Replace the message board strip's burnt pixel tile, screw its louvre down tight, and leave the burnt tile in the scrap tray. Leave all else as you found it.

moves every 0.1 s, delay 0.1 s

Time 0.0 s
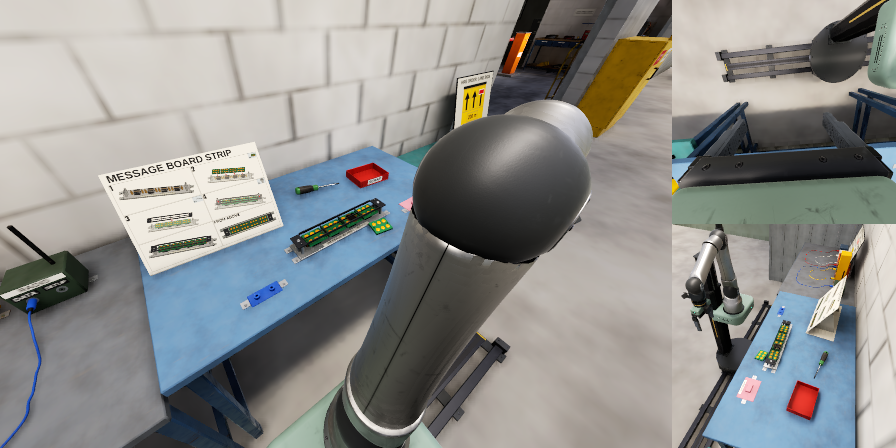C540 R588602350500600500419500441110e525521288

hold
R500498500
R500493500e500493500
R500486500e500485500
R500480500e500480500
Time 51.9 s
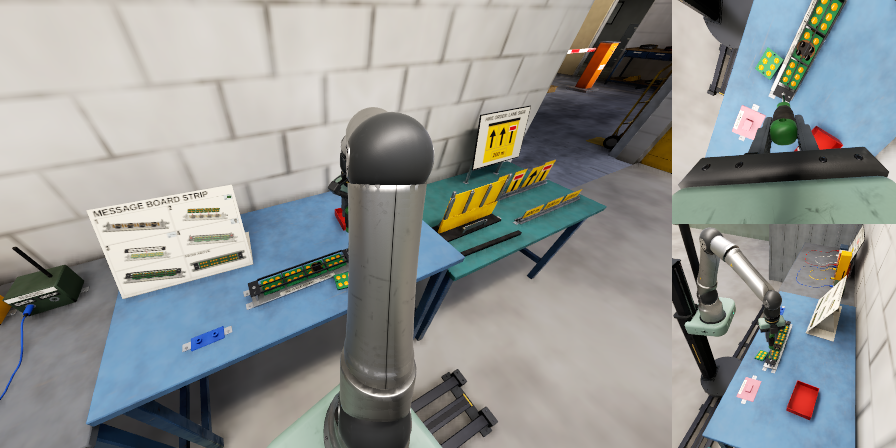C540 R511621401499600500430499572031e513529317

R500500500500558500500
R500499500500558500500
R499499500500557500500
R500500500500557500500
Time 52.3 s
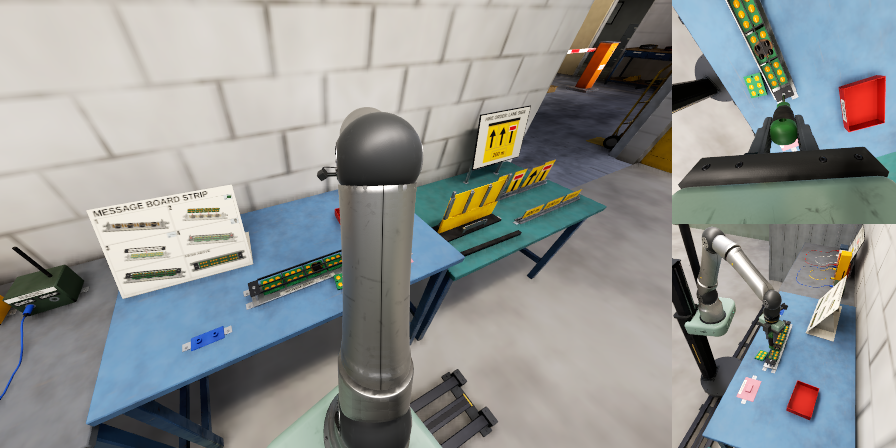C540 R511621401499600501512500599031e510529317

R501500499500557500500
R500500500500553499500
R500502500500533499500
R500505500500511500500
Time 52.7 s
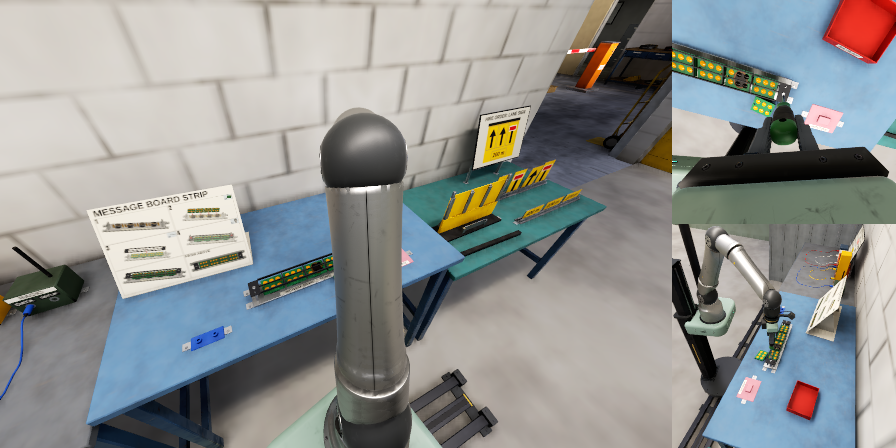C540 R511621401500600501574499567031e506530317

R501506500
R500505500500496500500
R500503500500476500500
R500503500500454500500
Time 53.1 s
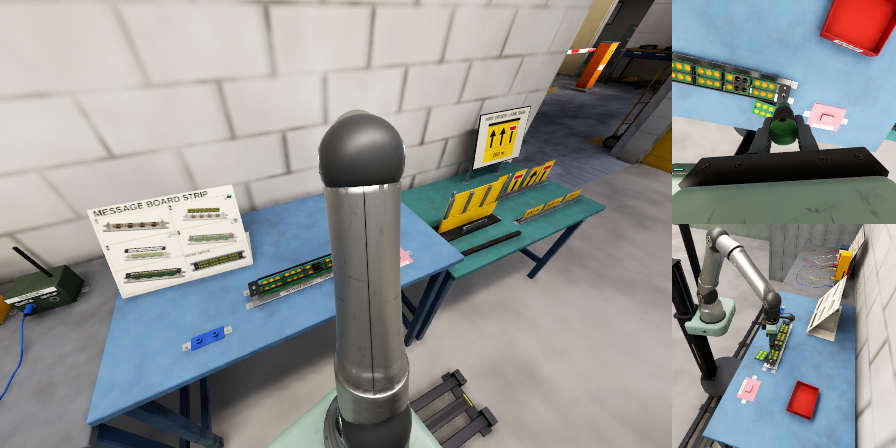C540 R511623401500600501564499577031e507530317

R500502500500444500500e512500501
R500502500500442499500
R500502500500442500500
R501502500499441500500
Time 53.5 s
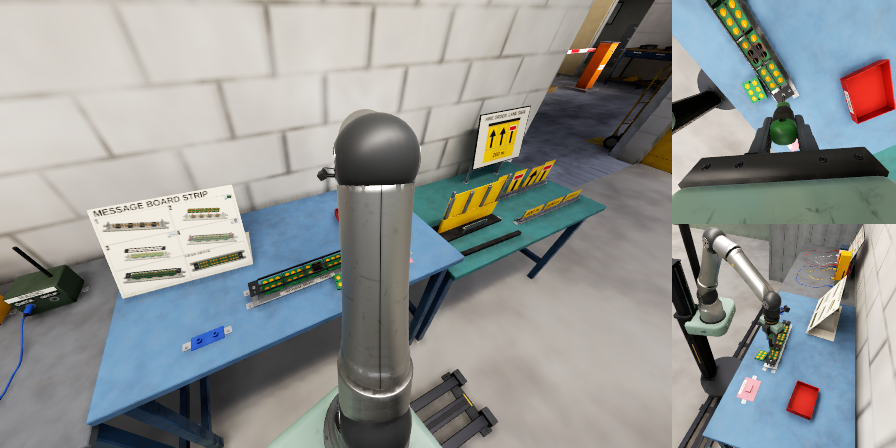C540 R511622401499600501483499599031e511529317

R500502500500441500500
R500502500500442499500
R500502500500442499500
R501502500499442500500
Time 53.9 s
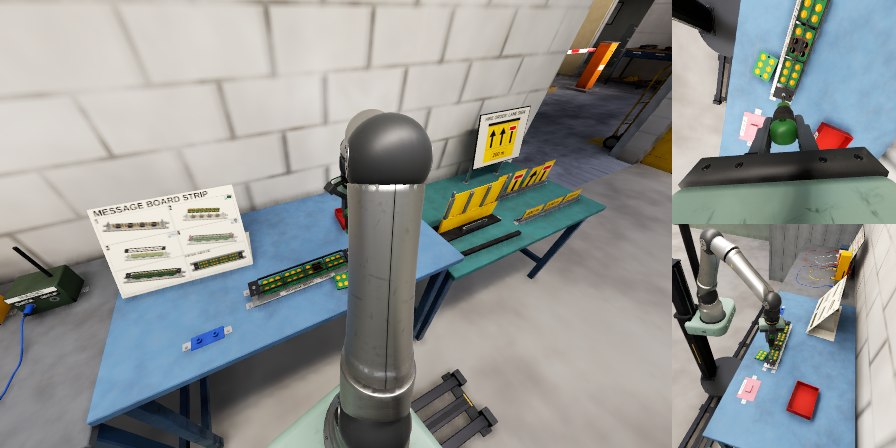C540 R511622401500600500413500548031e514530318

R501502500499442500500
R500502500500442500500e512501502
R500502500500442500500
R500501500500441500500
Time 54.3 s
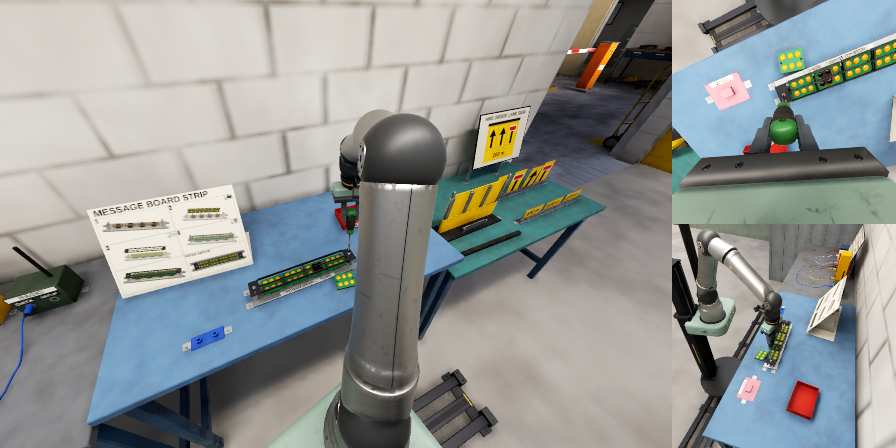C540 R511623401500600499407499463031e519530318

R500501500500441500500
R500501500500442500500
R500501500500442500500
R500501500500442500500
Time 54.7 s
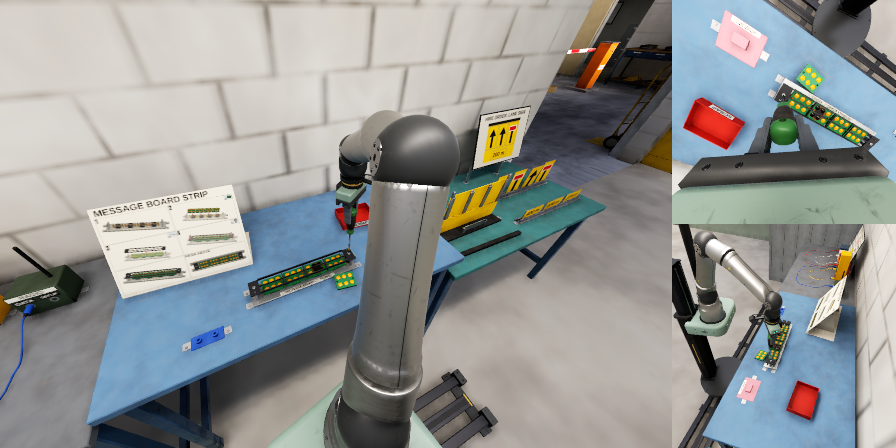C540 R511623401501600499470499405031e522531318

R500501500500442500500
R500501500500442500500e514502501
R500501500500442500500
R501501500500446500500
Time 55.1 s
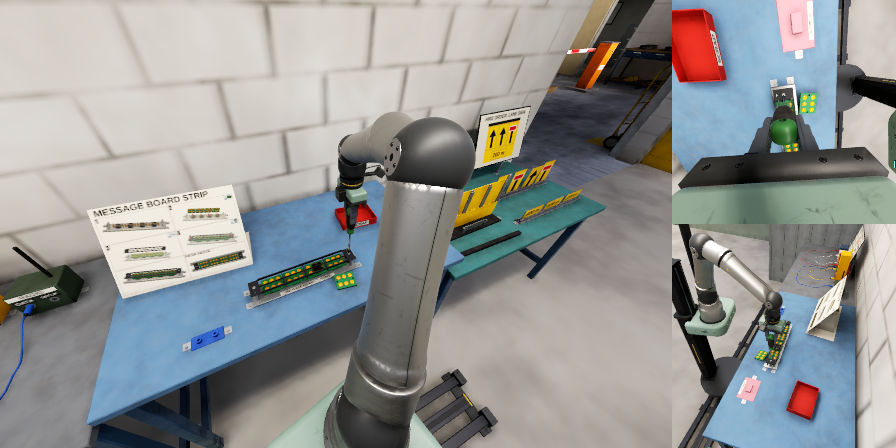C540 R511623401501600500556499417031e528531319

R500501500500467500500
hold
hold
hold
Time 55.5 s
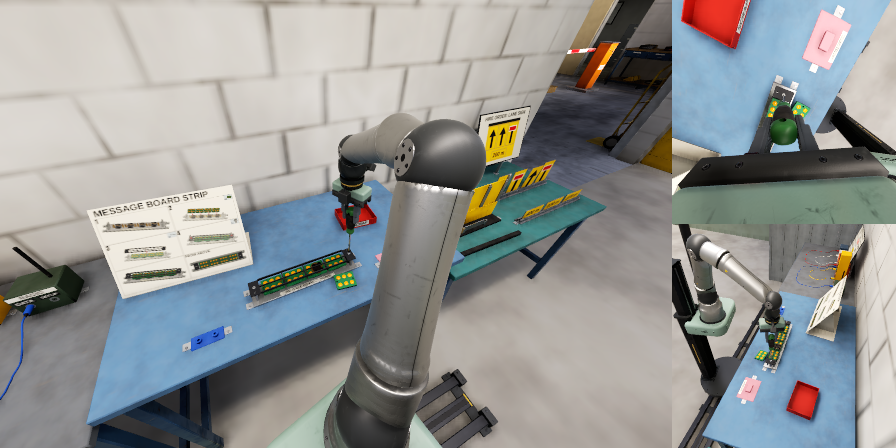C540 R511623401501600500578499437031e529532319

R500498500500488500500
R500495500500475500500
R500493500500471500500
R499492500499475500500
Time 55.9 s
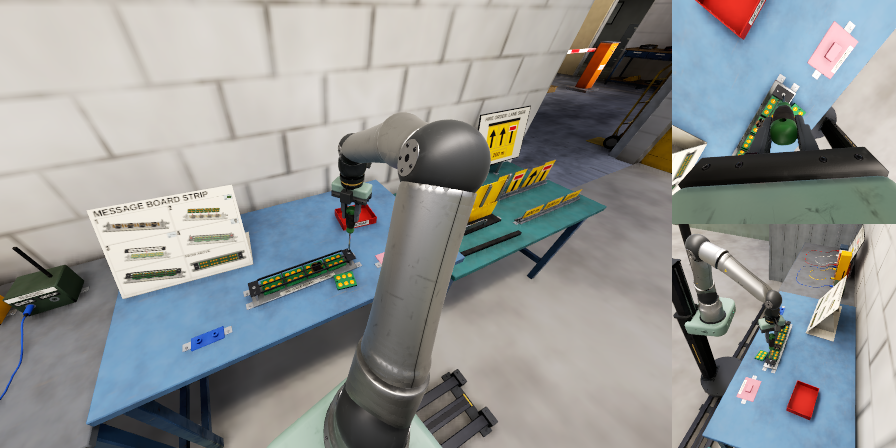C540 R511621401501600501593499463031e531532318

R496487498500492500500
R490482496500513500500
R481486491500533500500
R475496489501547501500
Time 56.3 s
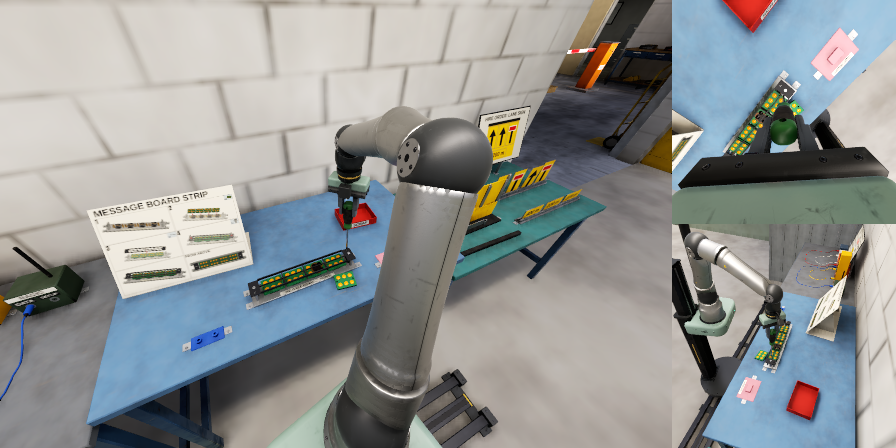C540 R506615399501600500586499449031e527530315

R472500487501553501500
R471499486500554500500
R471499487500553500500
R472500486500553500500
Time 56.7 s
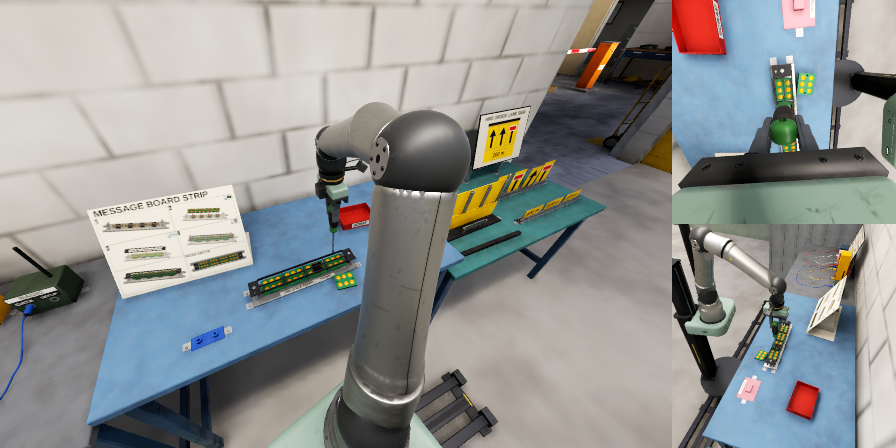C540 R494615393501600500522500402031e519527311

R472500486501554501500
R471500487501554501500e489498493
R471500486500554501500e490498495
R472500487500554501500e489498495
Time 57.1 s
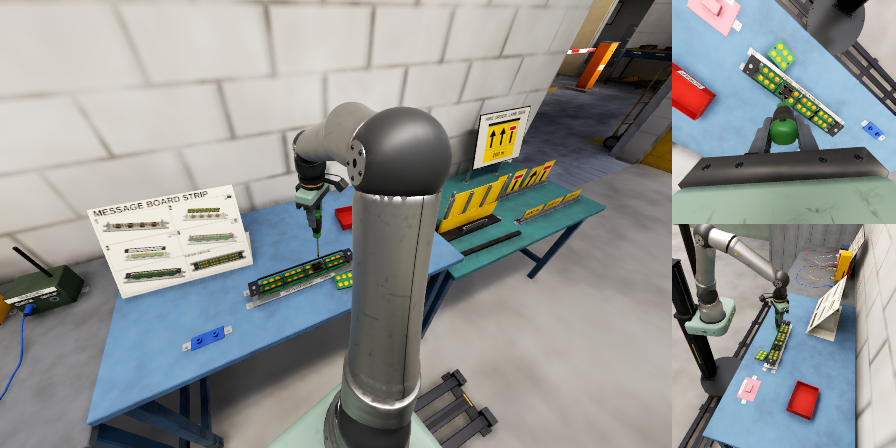C540 R481615387501600501442501418031e513526308

R472500487500553500500
R472500486500553501500
R472500486500554501500
R472499487500554501500
